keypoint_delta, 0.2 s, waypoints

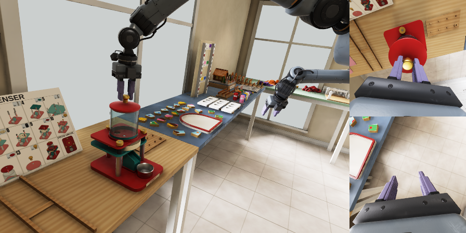R 587 351 1181, 3 84 55, 100 -4 1, 57. L -157 241 799, -1 100 0, 83 1 55, 28. Base. Camera 550, 4 35 94, 99 -12 0

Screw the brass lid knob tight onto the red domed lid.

R500500500501500500501500499 L500502500517500456483500544 B499500500
